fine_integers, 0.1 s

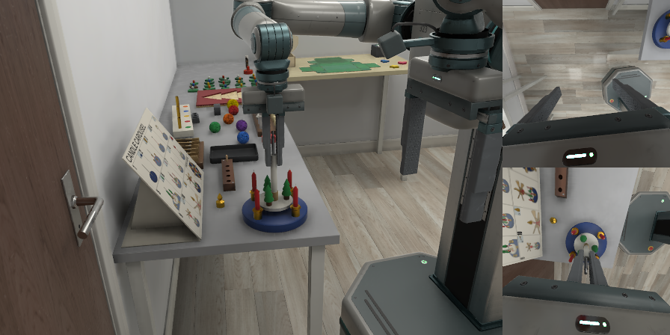R 536 39 148, 0 -1 -100, -99 15 0, 13. L 414 441 260, 0 0 -100, 0 -100 0, 128. Base. Camera 766 892 541, -18 -89 -42, -97 22 -4
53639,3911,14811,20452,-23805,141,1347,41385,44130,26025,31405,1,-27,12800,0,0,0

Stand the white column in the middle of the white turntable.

53584,3840,14718,20447,-23794,153,2647,41410,44135,26003,31413,3,-18,12800,19,12,3
